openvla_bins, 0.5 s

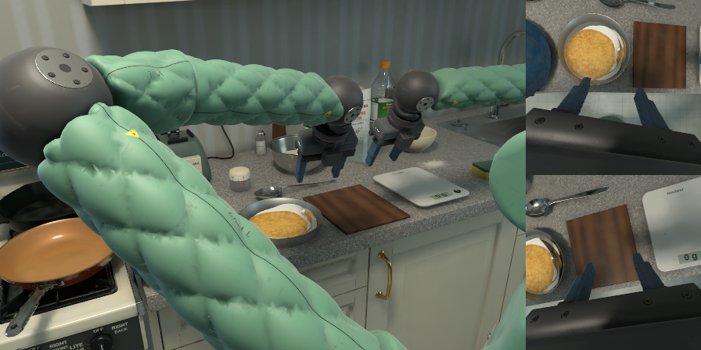R 289 -42 1115, -15 64 75, 92 -18 34, 60. L 116 -3 974, -8 61 79, 97 -13 19, 69. Base. Camera 561, -4 -92 -39

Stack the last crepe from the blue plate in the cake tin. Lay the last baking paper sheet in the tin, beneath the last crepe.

done
